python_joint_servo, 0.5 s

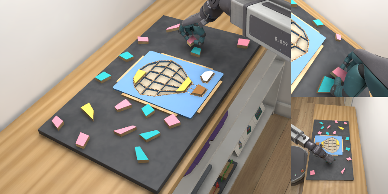R joints 42 82 54 18 -51 -31, 549 -372 56, -2 1 -100, 95 -31 -2, 5, tips 17 29 104, 18 65 105, 7 32 71, -8 28 65, -17 31 56. Torso joints 680. Base. Camera 194 697 830, 35 -65 -68, -91 -40 -8
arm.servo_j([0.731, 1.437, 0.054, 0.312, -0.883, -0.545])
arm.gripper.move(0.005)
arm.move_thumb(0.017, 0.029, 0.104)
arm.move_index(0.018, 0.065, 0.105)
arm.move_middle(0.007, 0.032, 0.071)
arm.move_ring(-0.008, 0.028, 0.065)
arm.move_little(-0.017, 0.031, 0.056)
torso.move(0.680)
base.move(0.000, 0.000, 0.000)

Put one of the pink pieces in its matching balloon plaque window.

arm.servo_j([0.412, 1.434, 0.044, -0.409, -0.945, 0.748])
arm.gripper.move(0.000)
arm.move_thumb(0.018, 0.033, 0.102)
arm.move_index(0.019, 0.060, 0.103)
arm.move_ring(-0.009, 0.028, 0.064)
arm.move_little(-0.016, 0.031, 0.058)
